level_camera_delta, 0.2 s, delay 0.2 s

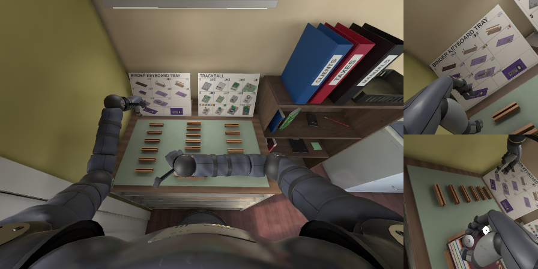R -126 613 246, 1 100 0, -60 1 80, 27, tips 17 26 124, 23 67 125, 6 68 125, -10 42 58, -22 41 52. L -338 547 558, 0 99 17, -1 17 -98, 48, tips 15 -15 124, 24 -78 126, 6 -78 126, -10 -40 66, -21 -39 59. Base. Head 0 54. Camera 716, 0 81 58, 100 0 0

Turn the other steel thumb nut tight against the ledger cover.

R499498501499441501502t499500500i500501500m500501500r500497505l500498504 L499500500500500500501t500500500i500500500m500500500r500500500l500501499
